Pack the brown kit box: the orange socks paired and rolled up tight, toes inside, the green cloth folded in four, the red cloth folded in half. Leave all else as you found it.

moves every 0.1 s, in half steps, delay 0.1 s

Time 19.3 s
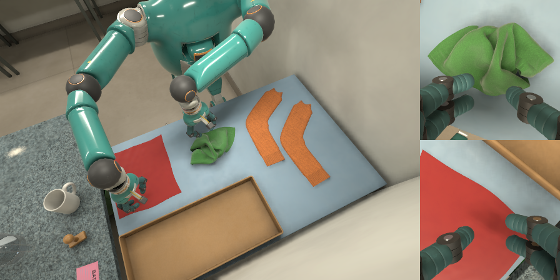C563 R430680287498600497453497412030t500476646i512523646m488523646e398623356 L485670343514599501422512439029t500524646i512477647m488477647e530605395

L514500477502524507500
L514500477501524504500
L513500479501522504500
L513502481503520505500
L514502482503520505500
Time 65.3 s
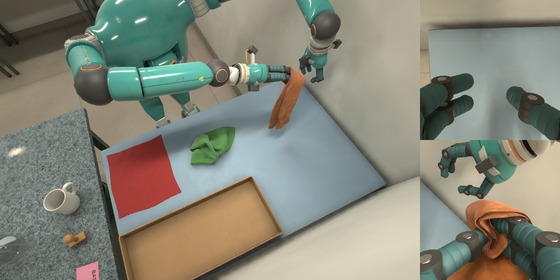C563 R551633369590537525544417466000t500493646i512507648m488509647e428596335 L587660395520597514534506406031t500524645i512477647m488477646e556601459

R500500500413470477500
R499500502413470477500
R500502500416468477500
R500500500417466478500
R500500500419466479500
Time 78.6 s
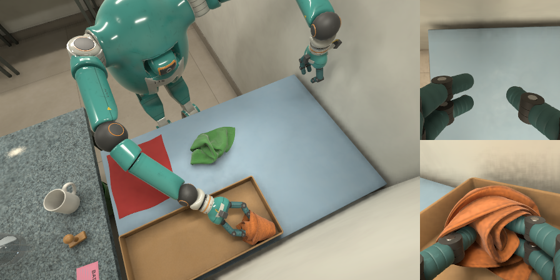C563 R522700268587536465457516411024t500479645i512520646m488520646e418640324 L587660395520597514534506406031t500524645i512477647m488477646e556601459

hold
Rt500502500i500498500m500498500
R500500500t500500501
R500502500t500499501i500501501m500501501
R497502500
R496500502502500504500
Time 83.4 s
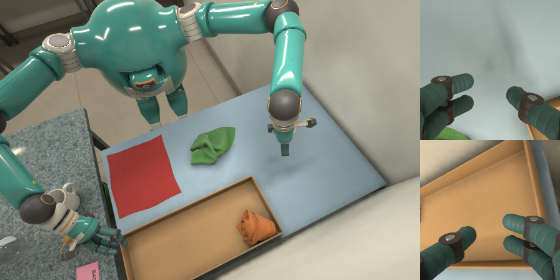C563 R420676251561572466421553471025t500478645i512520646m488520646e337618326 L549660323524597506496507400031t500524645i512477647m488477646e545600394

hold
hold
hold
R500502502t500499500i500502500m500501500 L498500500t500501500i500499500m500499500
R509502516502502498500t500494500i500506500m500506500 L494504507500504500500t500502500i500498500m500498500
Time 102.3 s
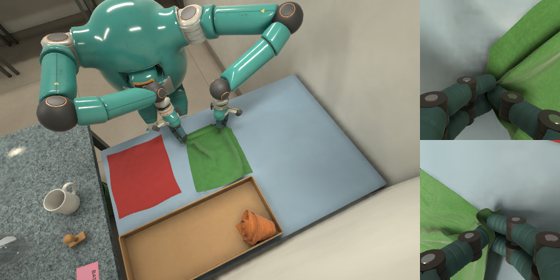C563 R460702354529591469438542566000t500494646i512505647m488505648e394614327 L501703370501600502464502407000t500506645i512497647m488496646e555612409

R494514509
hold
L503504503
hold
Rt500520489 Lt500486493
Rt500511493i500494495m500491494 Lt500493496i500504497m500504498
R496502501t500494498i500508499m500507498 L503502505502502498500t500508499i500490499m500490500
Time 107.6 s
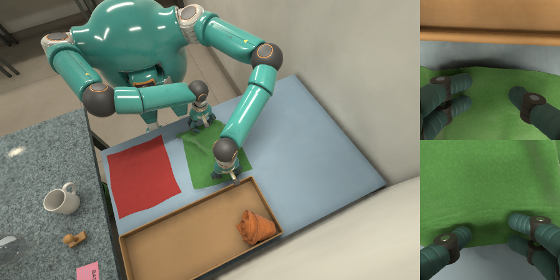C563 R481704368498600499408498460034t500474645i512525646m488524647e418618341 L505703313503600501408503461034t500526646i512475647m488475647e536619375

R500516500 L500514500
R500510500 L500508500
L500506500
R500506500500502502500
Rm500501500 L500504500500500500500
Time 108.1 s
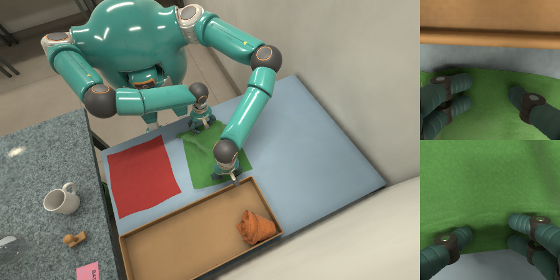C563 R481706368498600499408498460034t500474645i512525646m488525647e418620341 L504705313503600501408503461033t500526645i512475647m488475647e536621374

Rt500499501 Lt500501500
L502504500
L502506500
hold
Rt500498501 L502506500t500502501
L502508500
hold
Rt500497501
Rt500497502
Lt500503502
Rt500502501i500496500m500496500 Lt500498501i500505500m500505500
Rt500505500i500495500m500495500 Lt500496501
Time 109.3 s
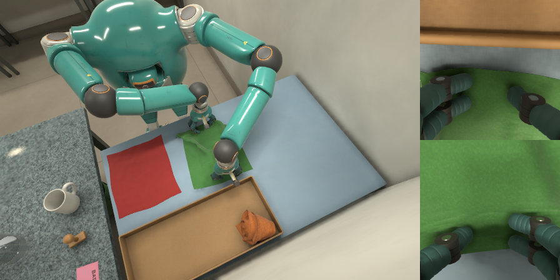C563 R481706368498600499408498461034t500475646i512525646m488525647e418620341 L504705312502600500408502461033t500525645i512475647m488475647e536621374

Rt500506500m500495500 Lt500495500i500505500m500505500
Rt500506500i500495500m500495500 Lt500495500i500505500m500506500
Rt500505500i500495500m500495500 Lt500495500i500505500m500505500
Rt500505500i500495500m500495500 Lt500496500i500505500m500506500
Rt500504500i500495500m500495500 Lt500496501i500505500m500506500
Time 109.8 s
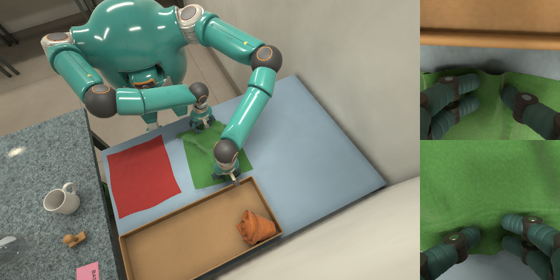C563 R481706368498600499408498461018t500483645i512518646m488518647e418620341 L504705312502600500408502461018t500518645i512483647m488483647e536621374

Rt500504500i500495500m500495500 Lt500497501i500505500m500506500
Rt500504500i500495500m500495500 Lt500496501i500505500m500506500
Ri500495500m500495500 Lt500496501i500506500m500506500
Rt500503501i500495500m500496500 Lt500496501i500506500m500506500
R498506498t500503501i500495500m500496500 Lt500495500i500506499m500506499
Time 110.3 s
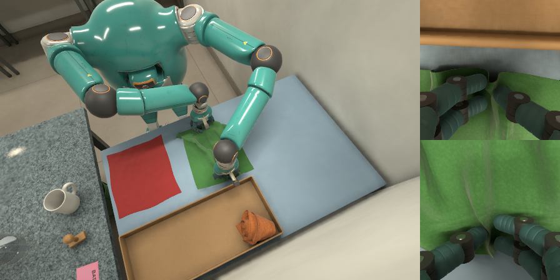C563 R481706368498600499408498461005t500489645i512511646m488510646e418620341 L504705312502600500408502461003t500511645i512490647m488491647e536621374

Rt500503501i500495500m500496500 Lt500495500i500506500m500506500
R498508500t500504500i500495500m500496500 Lt500495500i500506500m500506500
Rt500504500i500495500m500496500 Lt500501500
Rt500499500i500494500m500496500 Lt500496498i500505498m500504498
R500508500i500499499m500495500 Lt500488494i500510495m500510495
R500508500i500500499m500495500 L500508500t500482491i500514493m500513493
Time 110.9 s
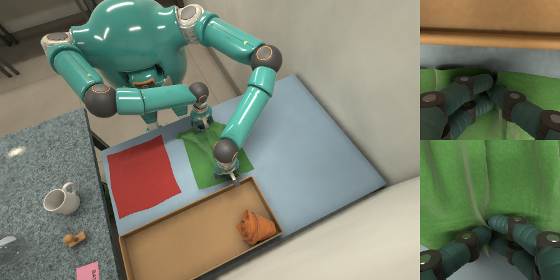C563 R481706368498600499408498461000t500492646i512506647m488506647e418620341 L505705312503600501408503461000t500509646i512495648m488497648e536621374

R500506500t500505498i500496498m500498498 Lt500480490i500515492m500515492
Rt500511496i500491497m500494497
Rt500517492i500486494m500490494
Rt500517492i500486494m500488494 Lt500481491
R498506500 L502508502
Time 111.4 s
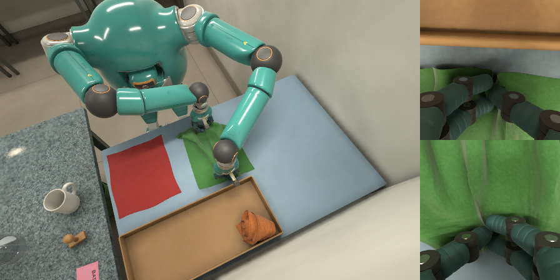C563 R481706368498600499408498461000t500493645i512504647m488504646e418620341 L504705312503600501408503461000t500508645i512494647m488497647e536621374

hold
Li500516493
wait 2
R500476500 L502476502
R500450500 L502450502
R500456500 L500456498m500514493
hold
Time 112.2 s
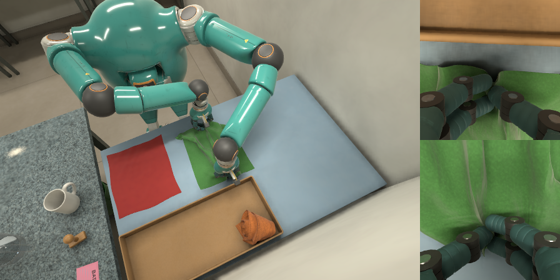C563 R481700368498600499408497461000t500494645i512504647m488504646e417617341 L505700312503600501408503461000t500507646i512494647m488497647e537619375

hold
hold
hold
R500500500
R500494502 L500494502
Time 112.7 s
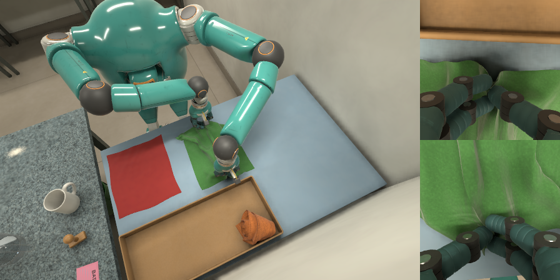C563 R481699368497600499408497461000t500494645i512504647m488504646e417615341 L505698312503600501408503461000t500507646i512494647m488497647e537618375

R499482506 L499482506500500502500
R495462513500498498500 L495464513
R492444519501498496500 L491446521499498504500
R485430521501494496500 L494430525499494504500
R478420517502488498500 L502422529500488502500
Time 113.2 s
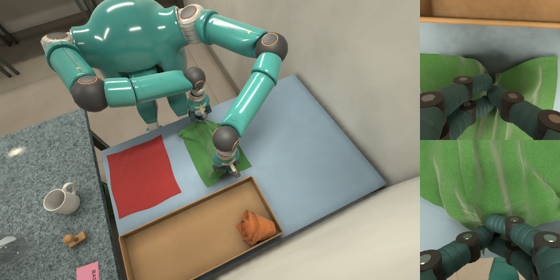C563 R479689371499600499408499460000t500494645i512504647m488504646e415611340 L503688316500600500408501460000t500507646i512494647m488497647e539614379

R473416510502480500500 L509418531500480502500
R467416501500472500500 L517416533500472500500e514456540
R462428485500462500500 L527426533502462500500
R461446464502450502500 L538446529502450500500
R464464443502442502500e450494474 L546466525500442500500
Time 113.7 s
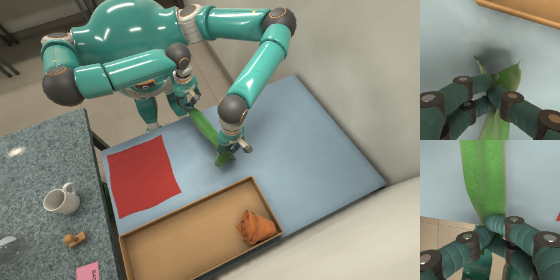C563 R471667371501600500423500437000t500494645i512504647m488504646e406599337 L508667325500600500422500437000t500507646i512494647m488497647e544604389

R469478427500440502500 L548480525500440500500
R475486419500438500500 L545486527500438500500
R483492412500436500500 L541492528502436498500
R491494406500436500500 L535494526502438498500
R500498402500438502500 L529498525500440500500
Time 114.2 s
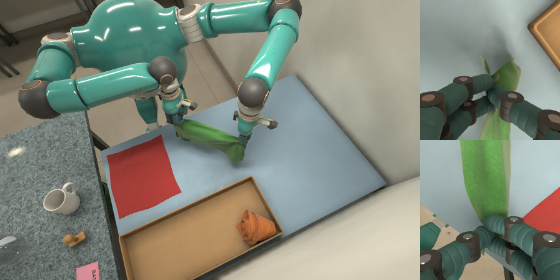C563 R464662349500600500470500405000t500494645i512503646m488504646e392602330 L520662332500600500471500404000t500507646i512494647m488498647e549601400

R510498400496440501500 L524498520496442499500e509494531
R518498402492442498500 L519498515492444498500e508494528
R524498403486446497500 L512494509488446497500e509498531
R530498402480448496500 L509494504482450496500e507496530
R534494403479458495500 L514494485481460494500
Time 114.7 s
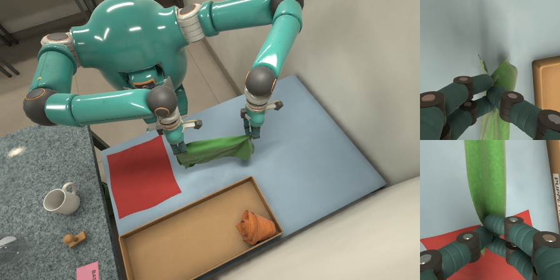C563 R468662322502600494523493403000t500494645i512503646m488504646e392607328 L526661336502600493523493403000t500506645i512494647m488498647e552601409

R538492406479472495500 L522492458479474493500
R540494406477486493500 L530494433479486493500
R542494407476494490500 L537494418479494491500
R541492409478498489500 L541494411479498491500
R541492411478500489500 L541494411477500491500
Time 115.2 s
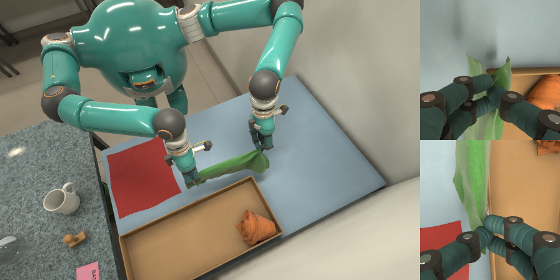C563 R479660295511596475539473412000t500494645i512503646m488504646e400609331 L534659320511596475539473412000t500506645i512494647m488498647e551601407

R536494422479500491500 L534494422481502492500
R527494443485500495500 L525496442487500493500e489498477
R516496467491500496500 L516498467491500496500
R507498487495500497500i500488494 L505498487
hold
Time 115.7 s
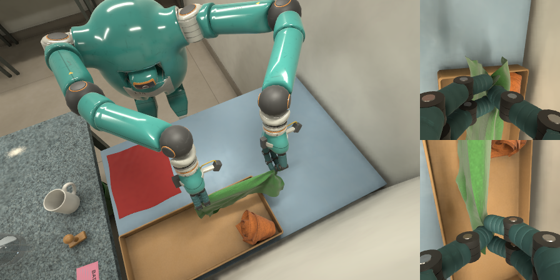C563 R486659279516592463537460416000t500494645i512503646m488504646e411612337 L541658304516592463537460416000t500506645i512494647m488498647e548601398

hold
hold
hold
R502500500
hold
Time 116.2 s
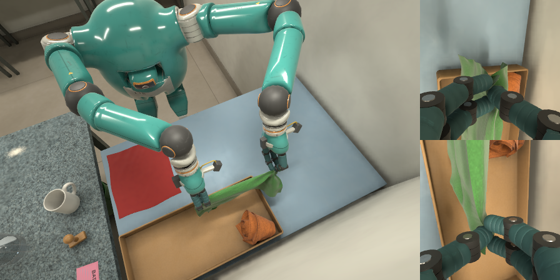C563 R486659279516591463537459416000t500494645i512503646m488504646e411612337 L541658304516592463537460416000t500506645i512494647m488498647e548602398

R502500502 L502500502
hold
R500500500 L500500500
hold
hold
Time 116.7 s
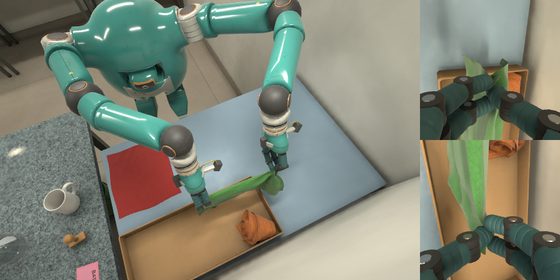C563 R486659279516591463537459416000t500494645i512503646m488504646e411612337 L541658304516592463537460416000t500506645i512494647m488498647e548602399

hold
hold
hold
hold
hold
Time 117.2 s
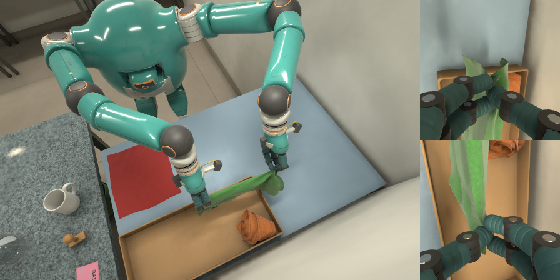C563 R486659279516591463537459416000t500494645i512503646m488504646e411612337 L541658304516592463537460416000t500506645i512494647m488498647e548602399

hold
hold
hold
hold
hold
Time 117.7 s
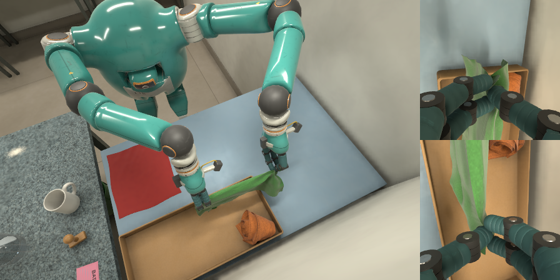C563 R486659279516591463537459416000t500494645i512503646m488504646e411612337 L541658304516592463537460416000t500506645i512494647m488498647e548602399

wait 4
R500516502502500500500 L500516502502500500500
R497534503505500503500 L497534503506500501500
R491554512511500505500 L493554513511500505500
R486564526515500507500 L486562524515500507500
R477564546521500509500 L477562546519500508500
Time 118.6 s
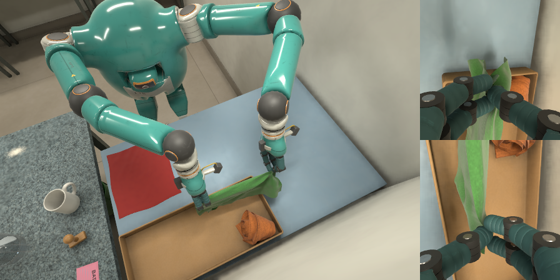C563 R485665281515593467538464415000t500494645i512503646m488504646e412615337 L540665305514593467538464415000t500506645i512494647m488498647e548604397

R471554563524500510500 L471554563523500509500
R466548570524500510500 L468548571524500510500
R468550571524500512500 L470548571524500512500
R470552567526500512500 L470550569524500512500e506508510
R472552568526500512500 L470552567526500512500e503504505
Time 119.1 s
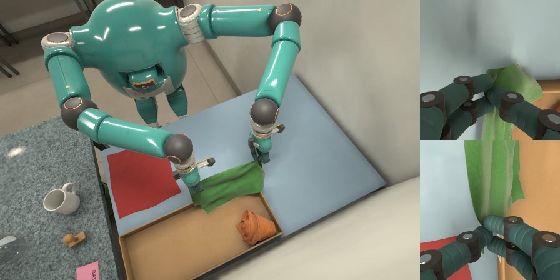C563 R477681298506599487540486409000t500494645i512503646m488504646e404621331 L532680322506599487540485409000t500506646i512494647m488498647e551607400

R471552563524500510500 L471552563524500510500
R472550559523500509500 L474552560524500510500
R475552556522500511500 L475552554523500509500
R481550549521500509500 L479548549518500510500
R482546543517500508500 L482546543517500508500
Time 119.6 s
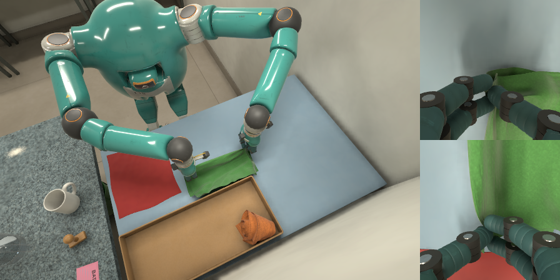C563 R470695315496600509540510409000t500494645i512503646m488504646e400629329 L525694339496600509540510409000t500507646i512494647m488498646e551610400

R483540537513500505500 L483540537513500505500
R488530526507500504500 L488528526507500504500
R493518515504500501500 L493516515
R496508507t500515492 L498508508
hold
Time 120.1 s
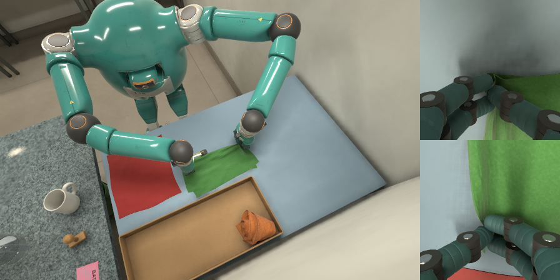C563 R466704324492598519539521410000t500494645i512503647m488504646e398636328 L521704348492598519539520410000t500507646i512494647m488498646e552614400

R500500500 L500500500
hold
R500500502
R496500507 L496500507
R492500517 L492500517
R487500530 L487500530
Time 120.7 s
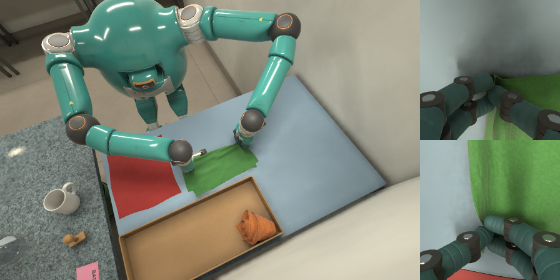C563 R465705325492598519539521411000t500494645i512503647m488504646e397636328 L520704349492598519539520410000t500507646i512494647m488498646e552614400

R483500539 L483500539
R482500543500500502500e479492491 L482500545
R482500541e483492492 L482500543
R486500534e487496495 L486498534
R491500523 L491498521
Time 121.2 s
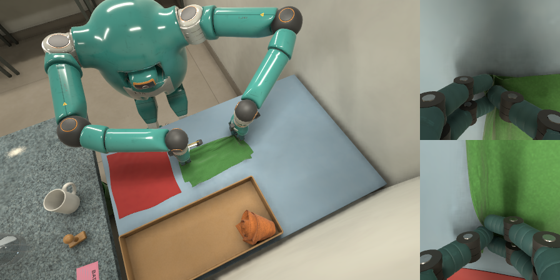C563 R461705335491598519539521410000t500494645i512503647m488504646e392635326 L516704360492598519539520410000t500507646i512494647m488498646e554613407

L494500509502500500500
L497502503
R500500500
hold
Lt500483491i500515493
Rt500507495i500495496m500495496 Lt500493495i500506496m500503497
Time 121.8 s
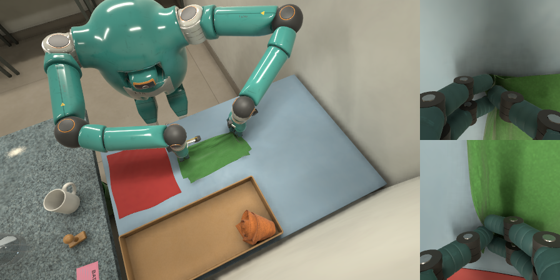C563 R460705338491598519539521410000t500494645i512503647m488504646e391635325 L515704362492598519539521411000t500507646i512494647m488498646e555613408

R500500502t500493499i500509499m500508499 L500500502t500512499i500487499m500484500
Rt500483501i500519500m500518500 L499500504t500523500i500481499m500478500
R497500503t500481502i500520501m500519501 L499500504t500527501i500473500m500471501
R497500503t500487501i500514501 L499500504t500518501i500481501
R499500504m500506501 L499500504m500489500
R499500504500500498500t500499500i500502500 L499500504t500505500
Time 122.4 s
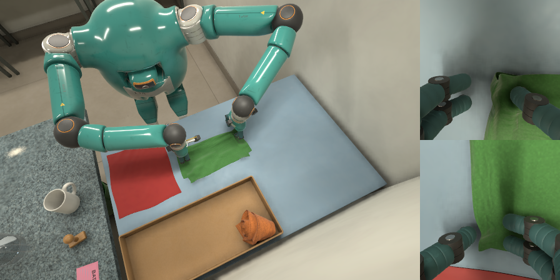C563 R459705339491598519539521410028t500477645i512521646m488522646e391635325 L514704363492598519539521410041t500530645i512471646m488472647e555613409

R499502506 L499500506t500504500i500499500
R496502509 L498502510498500500500
R493500513 L495500513
R493498515498500500500 L493496515
R493490513 L493488513498500500500
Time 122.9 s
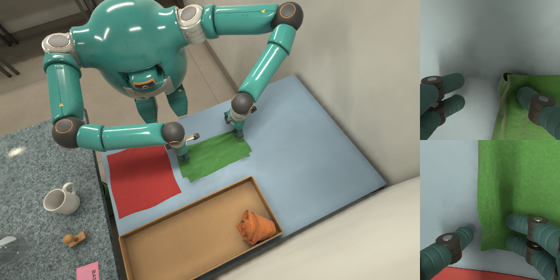C563 R459704341492598519540521411030t500476645i512523646m488523647e389635325 L514704366492598518539520410050t500535645i512468647m488468647e555612411

R496472507494500499500 L497472505495500497500t500499500
R503456497491500496500 L500458500493504496500t500498500
R512458476487500493500 L500460490490518498500e497480512
R519472453483500492500 L501472480490534500500
R528486430479500491500 L500486471492552500500
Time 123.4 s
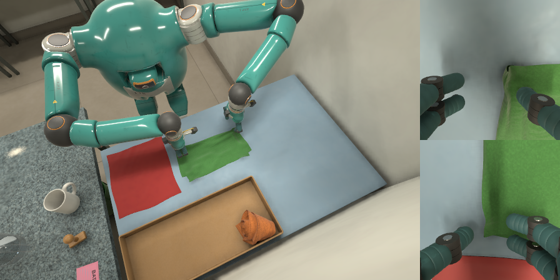C563 R459697341495599512540513409031t500476645i512523646m488523647e388629324 L513696366495599513534514407049t500534645i512468647m488468646e556609415

R535496418477500491500 L501496467494564501500
R538500412477500491500 L500500463494568501500
R536502412477500491500 L500502465494568501500
R536502412476500488500 L500502465492568500500
R535500418476500488500 L499500467492564500500e494498482
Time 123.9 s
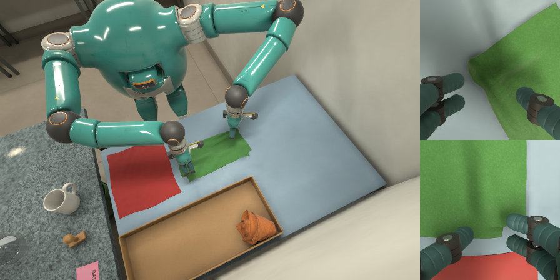C563 R468695318504600492540491409031t500476645i512523646m488524647e392627325 L513694357500600507478507403048t500533645i512468647m488468646e554609410

R527500436481500492500 L499500475496550501500e495494487
R518500457489500495500 L500500482498534502500
R509500477 L500500492498518500500
R503500495496500499500
hold
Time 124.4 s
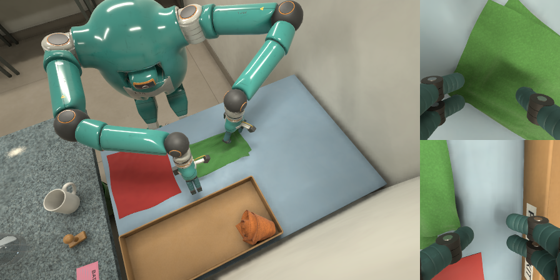C563 R475696303510597479539476411031t500476645i512523646m488524647e396627327 L513694351502600502441503419048t500533645i512468647m488468646e553609406

hold
R500500500
hold
R500504502
R497510505
R494522509
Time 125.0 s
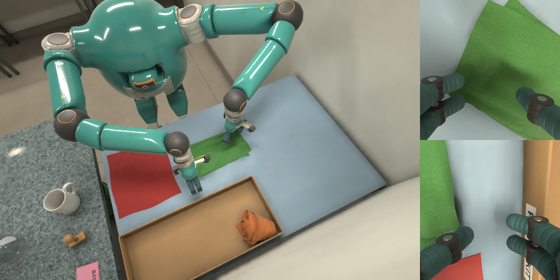C563 R475696303510597477539475411031t500476645i512523646m488524647e396627327 L513694351502600502441503419048t500533645i512468647m488468646e553609406

R491532510
R493534511
R496526507
R497518503
R498512500
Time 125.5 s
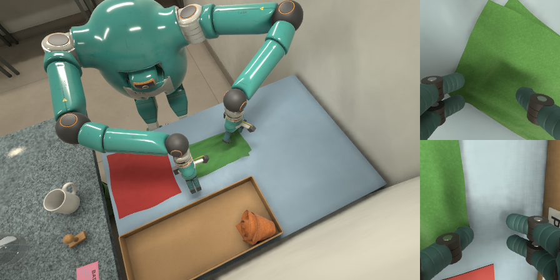C563 R473703305510597477539475411031t500476645i512523646m488524647e394631326 L513694351502600502441503419048t500533645i512468647m488468646e553609406

R500506500
hold
R500502500
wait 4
R500504498
hold
R498504502t500499501
R493504505
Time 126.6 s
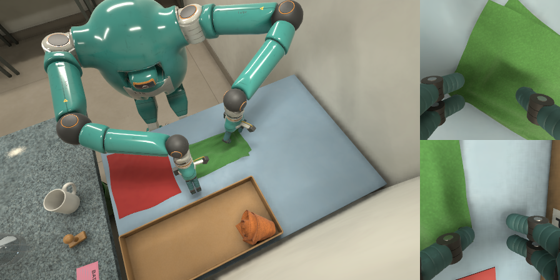C563 R473705305510597478539475411030t500477645i512523646m488524647e394632326 L513694351502600502441503419048t500533645i512468647m488468646e553609406

R488504508t500498501
R486506509t500497501
R484506509t500496501
R483506511
R484508509t500495501
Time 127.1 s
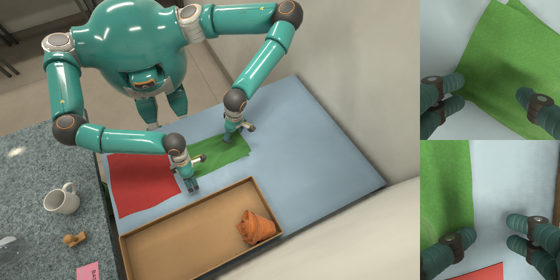C563 R470705307510597477539475411028t500479645i512523646m488524647e391631325 L513694351502600502441503419048t500533645i512468647m488468646e553609406

R484508507t500494502
R488508506t500493502
hold
Rt500492502
Rt500491502
